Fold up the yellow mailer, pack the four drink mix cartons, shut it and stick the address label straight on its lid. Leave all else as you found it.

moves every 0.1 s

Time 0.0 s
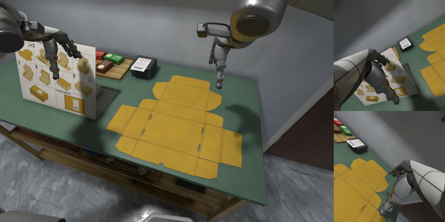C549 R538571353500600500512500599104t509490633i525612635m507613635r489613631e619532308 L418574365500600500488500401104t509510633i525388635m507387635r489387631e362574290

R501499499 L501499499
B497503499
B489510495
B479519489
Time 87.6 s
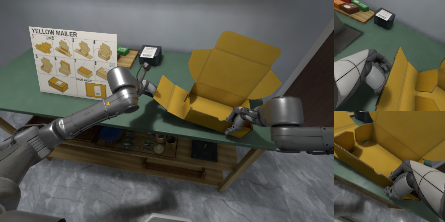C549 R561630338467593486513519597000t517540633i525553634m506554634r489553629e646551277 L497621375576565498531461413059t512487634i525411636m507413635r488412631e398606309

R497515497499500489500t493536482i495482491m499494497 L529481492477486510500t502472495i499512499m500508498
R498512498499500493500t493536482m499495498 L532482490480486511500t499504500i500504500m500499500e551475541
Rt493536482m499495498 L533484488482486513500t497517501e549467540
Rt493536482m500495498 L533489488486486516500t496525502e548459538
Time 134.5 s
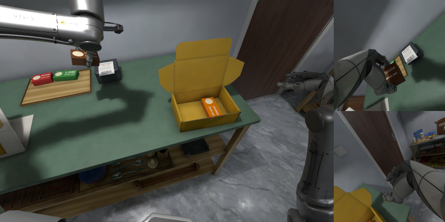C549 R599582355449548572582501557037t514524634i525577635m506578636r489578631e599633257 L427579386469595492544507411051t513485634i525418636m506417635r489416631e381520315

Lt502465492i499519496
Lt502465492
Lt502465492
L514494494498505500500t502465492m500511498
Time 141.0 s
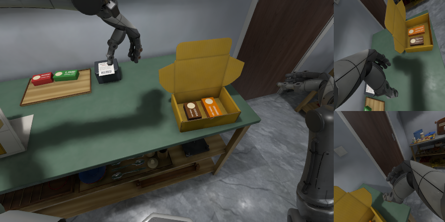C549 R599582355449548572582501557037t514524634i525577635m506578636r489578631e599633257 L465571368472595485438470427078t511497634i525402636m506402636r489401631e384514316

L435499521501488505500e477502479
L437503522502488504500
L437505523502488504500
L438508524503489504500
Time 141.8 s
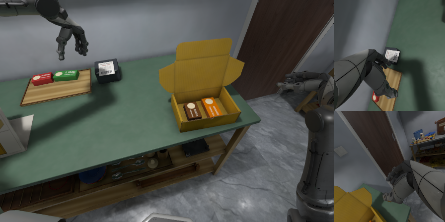C549 R599582355450548572582501557037t514524634i525577635m506578636r489578631e599633257 L410578390471594480471471409078t511497634i525402636m506402636r489401631e370519302

L444522529506489500500
L446525530506488499500
L448528531506488498500
L451532532507489498500
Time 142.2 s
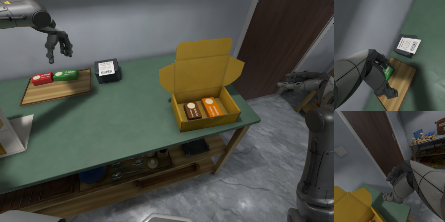C549 R599582355450548572582501557037t514524634i525577635m506578636r489578631e600633257 L387590403477596482487479403078t511497634i524402636m506402636r489401631e368525303

L454535533508489497500
L458538534509489495500
L462541534510489494500e512529521
L467543534510489493500e517533524
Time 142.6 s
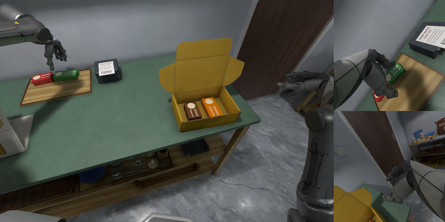C549 R599582355450548572582501557037t514524634i525577635m506578636r489578631e600634257 L370607418488599490502490401078t511497634i525402636m506402636r489401631e372536310

L472543533510489492500e522538526
L480539527509491493500
L487530521507493494500
L494517511505496497500
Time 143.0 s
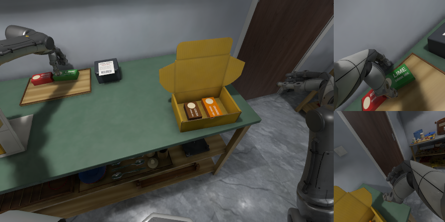C550 R599582355450548572582501557037t514524634i525577635m506578636r489578631e600633257 L363620429500600498512498401078t511497634i525402636m506402636r489401631e381550319

L499506503
hold
hold
hold
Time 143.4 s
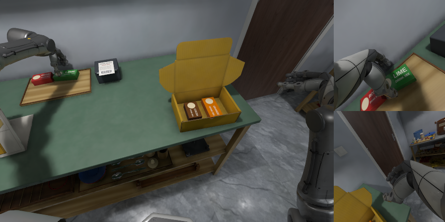C549 R599582355450548572582501557037t514524634i525577635m506578636r489578631e600633257 L362622430500600500514500401078t511497634i525402636m506402636r489401631e382552320

hold
L502498498
L503498498
hold
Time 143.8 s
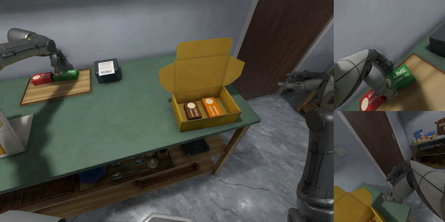C549 R599582355450548572582501557037t514524634i525577635m506578636r489578631e600633257 L362622430500600500514500401078t511497634i525402636m506402636r489401631e382552320

hold
hold
L506506498500501500500t500498500i500502500m500503500r500503500
L508514497t501494500i500506500m500506500r500507500
L506519497t501491500i500509500m500509500r500509500
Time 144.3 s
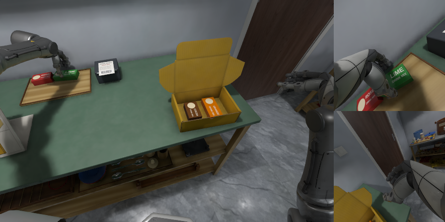C549 R599582355450548572582501557037t514524634i525577635m506578636r489578631e600633257 L364625430500600500513500401073t511494634i524404636m506405636r489404631e382554320

L502518497t502489500i500510500m500511500r500510500
L501513498t502490500i500510500m500511500r500511500
L501509498t502490500i500511500r500511500
Lt500495500i500502500m500502499r500505500
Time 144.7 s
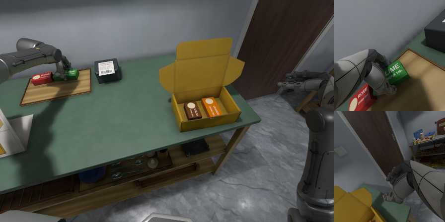C549 R599582355450548572582501557037t514524634i525577635m506578636r489578631e600633257 L365632430500600500513500401054t513486634i525416636m506416636r489416631e383557321

L501503498t501479497i500508499m500505498
Lt503464492i499516497m500509497r500504499
L501503498t503460489i499519496m500511497r500505499
Lt504459488i498522495m500515497r500506499
L501501498t504459488
L501500499t504460488i498522495
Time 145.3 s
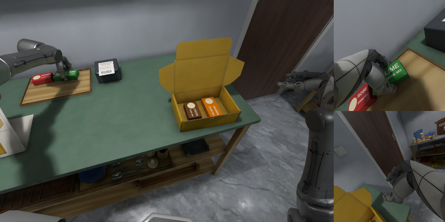C549 R599582355450548572582501557037t514524634i525577635m506578636r489578631e599633257 L364632430500600500513500401051t513483634i524417635m507416635r489416631e383558321

L501497499t504460488
L501491498t504460488
L502483496500501500500t503460488
L507469485499507500500t503461489e482476487
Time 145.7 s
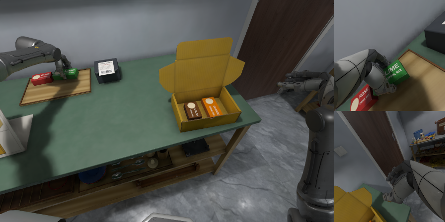C550 R599582355450548571582501557037t514524634i525577635m506578636r489578631e600633256 L365629429500600500512500401051t513483634i524417635m507416636r489416631e382555319

L515457473497513500500t503462489i499521495e472464476
L526453465496516501500t503462490m500514497
L536456462495516501500t503463490i499520496m500513497r500505499
L544461463495515501500t503463490
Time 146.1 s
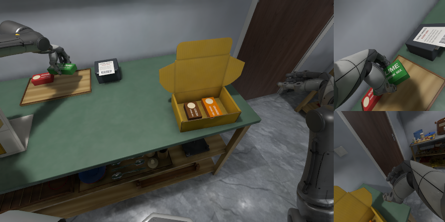C549 R599582355450548572582500557037t514524634i525577635m506578636r489578631e600633257 L375612417497600496491495400051t513484634i525417635m507417636r489416631e370540308

L548465464496514501500t503464491i498519496
L552468465496513502500t502465491
L554470466495512502500t502465491e497480491
L556473467495511501500t502465491i499518496m499512497e501482497
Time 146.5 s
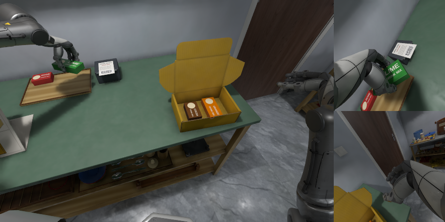C549 R599582355450548572582501557037t514524634i525577635m506578636r489578631e600633257 L393600404493599492475491404051t513484634i525417635m507416636r489416631e365530299

L557475468495511501500t502465491
L558477468495510502500t502465491
L555480471496509502500t502465491i499519496
L535487482497506501500t502464491m500513497
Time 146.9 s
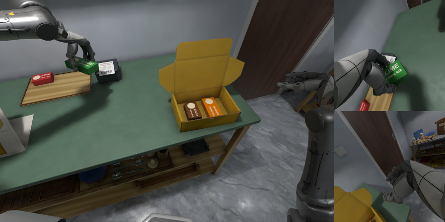C549 R599582355450548572582501557037t514524634i525577635m506578636r489578631e599633257 L419590389487598488460484410051t513484634i525417635m506416636r489416631e366526299

L514495492t502464491
L503498498499501499500t502464491i498519496
Lt502465491
Lt502465491
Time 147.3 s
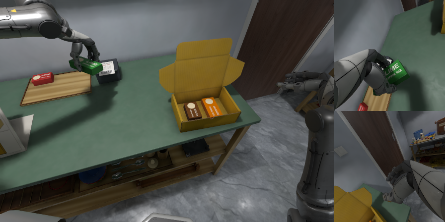C549 R599582355450548572582501557037t514524634i525577635m506578636r489578631e600633257 L422589387487598487458482411051t513484634i525417635m507417636r489416631e366525300

L505497497500501500500t502465491
L526492488499504500500t502464490
L548487477498507501500t502464490e512493514
L560485472497509502500t502464490e517490519
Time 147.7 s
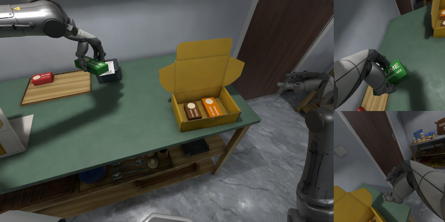C549 R599582355450548572582500557037t514524634i525577635m506578636r489578631e600633257 L433586383486598486453481414051t513484634i525417635m507416636r489416631e368524302

L563485472497510502500t502463490
L563487473497510501500t502463490i499520496
L563490474496510501500t502463490
L563492475497510500500t502463490
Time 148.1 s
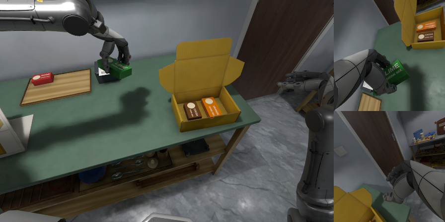C549 R599582355450548572582501557037t514524634i525577635m506578636r489578631e600633257 L459581371481597484442476422051t513484634i525417635m507416636r489416631e378521312

L564494476497510500500t502463490e536495531
L564496478497510500500t502463490i498519496
L565498479498510499500t502464490
L565501481498510498500t502464490
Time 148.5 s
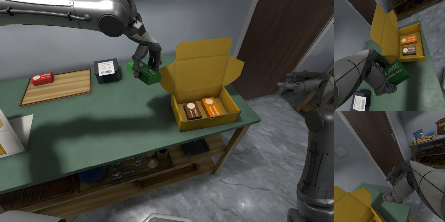C549 R599582355450548572582501557037t514524634i525577635m506578636r489578631e599633257 L486580362479596483431473433051t513484634i525417635m507416636r489416631e394520326

L564504483498510498500t502463490e548503527
L564509486499511497500t502463490
L564513488500512496500t502463490
L562519492500512495500t502463490
